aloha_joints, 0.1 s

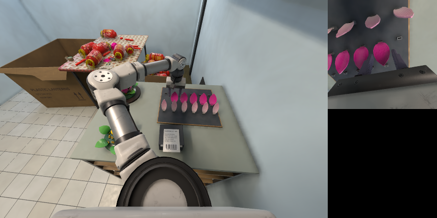R joints -39 103 97 93 77 83 -48, 781 -70 76, 0 1 -100, 9 100 1, 52. Torso joints 581. Base. Head 0 50. Camera 247 0 568, 64 0 -77, 0 -100 0
[-0.675, 1.797, 1.691, 1.621, 1.350, 1.450, -0.832, 0.47, 0.581, 0.000, 0.000, 0.000, 0.000, 0.874]

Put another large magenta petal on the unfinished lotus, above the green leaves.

[-0.673, 1.779, 1.709, 1.626, 1.371, 1.430, -0.837, 0.47, 0.581, 0.000, 0.000, 0.000, 0.000, 0.874]
